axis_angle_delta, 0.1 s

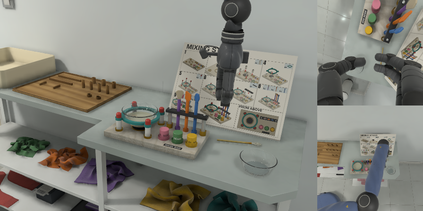R 844 -641 172, -1 0 -100, 78 63 -1, 20, tips 0 -22 159, 15 21 160, -15 21 160. Base. Camera 133 -1138 518, 62 68 -40, 75 -66 3

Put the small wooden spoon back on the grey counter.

done
